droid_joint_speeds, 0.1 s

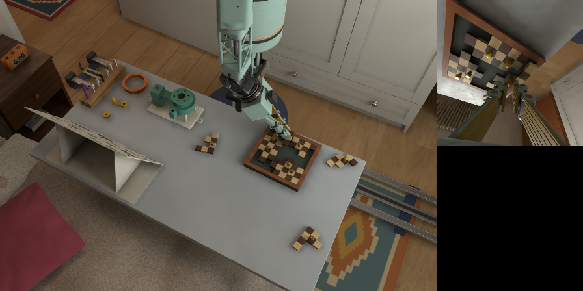R joints -21 65 131 -68 -36 -29, 443 355 78, -21 51 -83, -92 -38 0, 11. Torso joints 346. Camera 1377 594 1350, -49 -28 -83, -47 88 -1

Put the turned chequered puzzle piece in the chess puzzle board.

[0.00, 0.06, -0.04, 0.02, 0.00, -0.01, 1.00, 0.000]
